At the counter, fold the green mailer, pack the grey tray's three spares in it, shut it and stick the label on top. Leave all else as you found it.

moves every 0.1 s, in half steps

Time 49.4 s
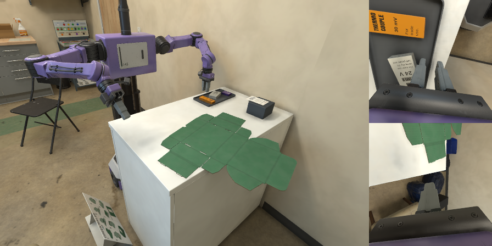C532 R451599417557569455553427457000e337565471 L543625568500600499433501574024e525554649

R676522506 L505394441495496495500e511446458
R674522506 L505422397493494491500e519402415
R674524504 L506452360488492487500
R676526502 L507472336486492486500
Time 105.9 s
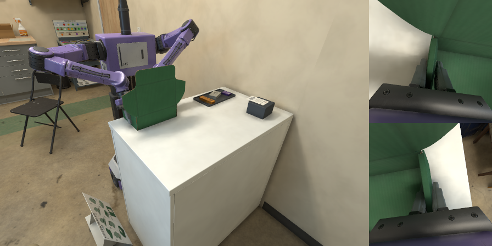C532 R439632460528590466423499436013e344557468 L487629496534586463422503437021e510531569

L506506503505498493490
L506506503505498493490
L504506501505498493490
L504506501505500493491
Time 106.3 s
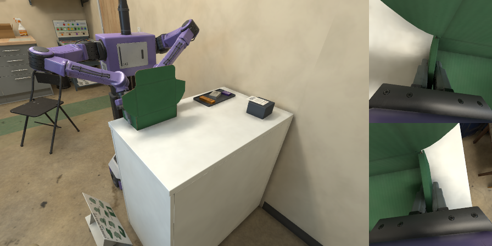C532 R439632460528590465423499436013e344557468 L487629497534586463422503437017e510530569

L502506500505500493491
L502506500505500495492
L502506500505498495492
L502506500505498495493
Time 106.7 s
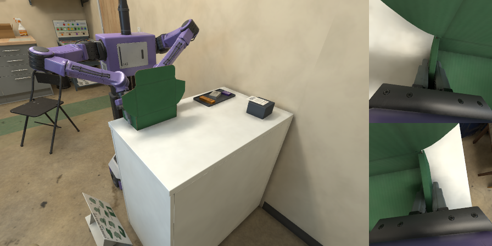C532 R439632460528590465423499436013e344557468 L487629497535586463423504437015e510530569

L502506500505500495493
L500506500503500496500
hold
hold
hold
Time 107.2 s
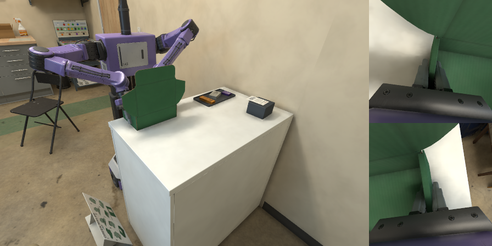C532 R439632460528589465423499436013e344557468 L487629497535586464423505437015e509530568

L500506498
L500508498504500498507
L500512498
L500516498
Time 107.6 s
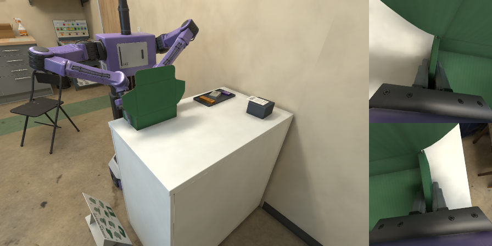C532 R439632460528589465423499436013e344557468 L487629497535586464423506437015e509530568

L500518498
L500518498502500498507
L500520498
hold
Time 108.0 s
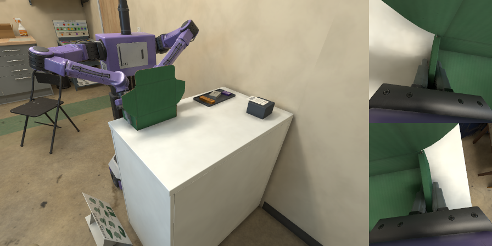C532 R439632460528589465423499436013e344557468 L487630497535587465423506437016e509531568

L500518498
L502518498
L501518496
L501518496
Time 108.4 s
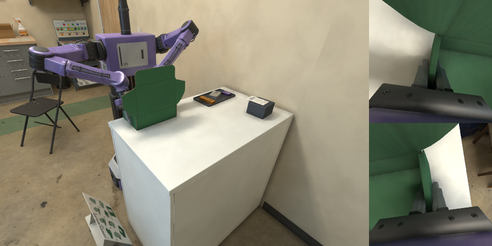C532 R439632460528589465423499436013e344557468 L487631497534588466423506437016e509531568

L501518496
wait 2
L501520496
L501522496
L501524496
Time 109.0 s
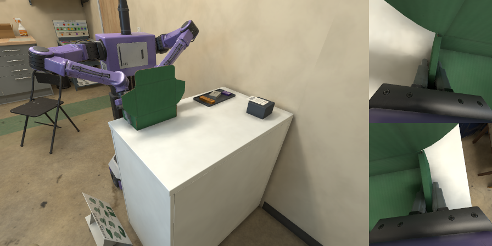C532 R439632460528589465423499436013e344557468 L487631497534588467423506436016e509532567

L501522496495502495508
L501524496
hold
L503524496
